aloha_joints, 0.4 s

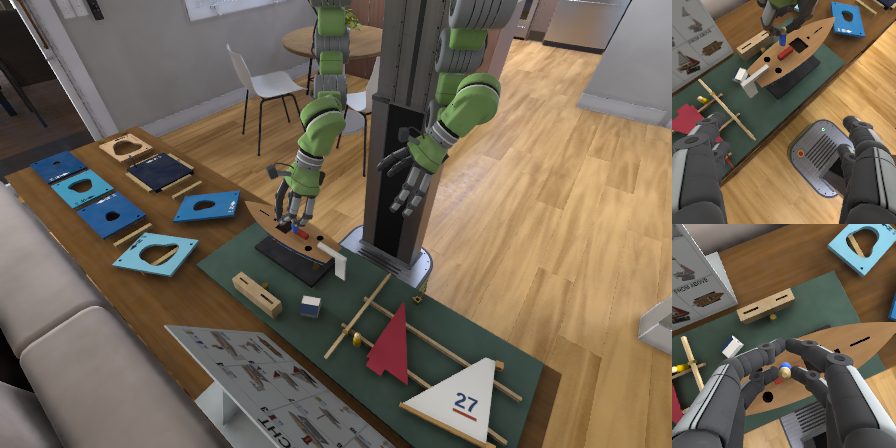R joints -36 -15 63 60 120 116 -74, 509 4 921, 39 -16 -91, -38 -92 0, 0, tips 18 -4 146, 18 8 146, -18 14 146, -18 -13 146. L joints 30 -39 32 135 104 -156 103, 322 179 984, 37 -41 -83, -71 -70 4, 126, tips 18 74 147, 18 -74 147, -18 -74 147, -18 74 147. Torso joints 747. Base. Camera 878 447 1452, -56 -45 -70, -62 79 -1
[0.521, -0.680, 0.564, 2.362, 1.810, -2.719, 1.792, 1.00, 0.018, 0.074, 0.147, 0.018, -0.074, 0.147, -0.018, -0.074, 0.147, -0.018, 0.074, 0.147, -0.630, -0.256, 1.107, 1.044, 2.102, 2.019, -1.295, 0.00, 0.018, -0.004, 0.146, 0.018, 0.008, 0.146, -0.018, 0.014, 0.146, -0.018, -0.013, 0.146, 0.747, 0.000, 0.000, 0.000]

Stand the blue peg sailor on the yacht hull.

[0.521, -0.680, 0.563, 2.363, 1.809, -2.718, 1.792, 1.00, 0.018, 0.074, 0.147, 0.018, -0.074, 0.147, -0.018, -0.074, 0.147, -0.018, 0.074, 0.147, -0.750, -0.306, 1.097, 1.089, 2.147, 1.966, -1.329, 0.00, 0.018, -0.002, 0.145, 0.018, 0.004, 0.144, -0.018, 0.009, 0.145, -0.018, -0.009, 0.144, 0.747, 0.000, 0.000, 0.000]
